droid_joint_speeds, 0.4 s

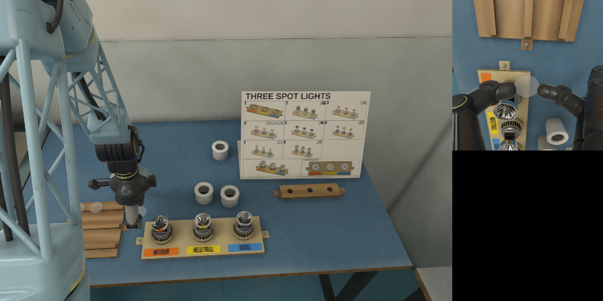R joints 1 30 1 135 -1 14 1, 510 -3 82, 1 0 -100, 100 -1 1, 31, tips 0 -29 158, 30 106 172, 0 25 161, -30 101 173. Torso joints 541. Base. Camera -16 -194 873, 69 -7 -72, -8 -100 2

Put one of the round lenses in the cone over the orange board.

[0.32, -0.12, 0.03, 0.15, -0.05, -0.03, -0.24, 0.90, 0.000, 0.000, 0.000, 0.000, 0.000, 0.000, 0.000, 0.000, 0.000, 0.000, 0.000, 0.000, 0.000, 0.000, 0.000, 0.000]
